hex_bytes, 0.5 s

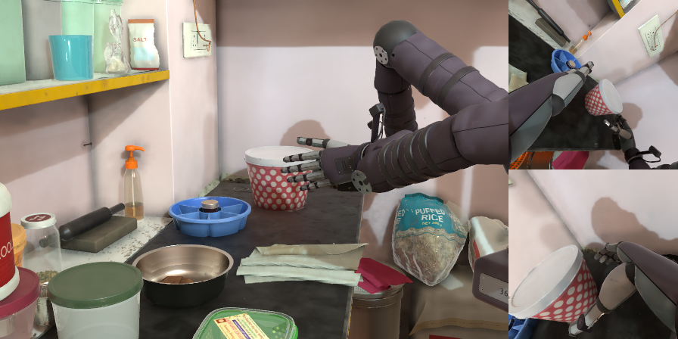R 170 350 1476, -88 42 -20, -22 0 98, 114, tips 15 -32 133, 21 116 135, 4 118 135, -12 120 130, -29 121 112. L 189 246 1204, 17 13 98, 96 -24 -13, 32, tips 61 -118 83, 27 -159 110, 4 -171 117, -19 -161 111, -41 -137 96. Camera 439, 0 23 97, 100 0 0

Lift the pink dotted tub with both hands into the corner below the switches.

8B3827A277EA80180A0008007FB8078008008008008008008008008008008008008008007FF800800800BA1800800800800800800800800800800800800800800800
